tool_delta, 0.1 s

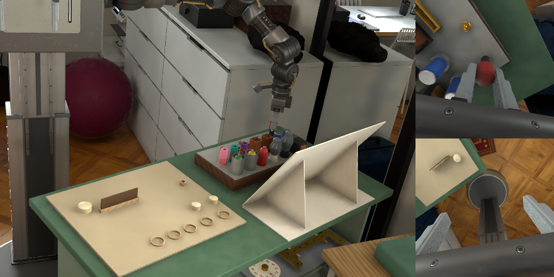R -384 416 1298, 0 100 0, -94 0 -34, 110. L 343 829 1780, 0 100 0, 17 0 99, 26. Base. Camera 925, 6 46 89, 99 -12 0

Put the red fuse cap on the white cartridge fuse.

R500501500 L501500500500500500474 B500500500
